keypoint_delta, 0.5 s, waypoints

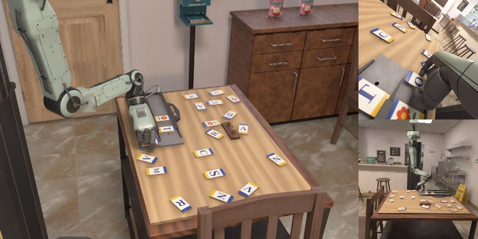R -105 918 1310, 8 100 1, 26 -2 -97, 19, tips 23 30 129, 23 81 130, 8 54 76, -14 51 68. Base. Camera 944, 1 52 85, 100 -1 0

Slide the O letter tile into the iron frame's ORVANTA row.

R488506543504500485497501515t500505498i501492497m500500500r500500500 B500500500
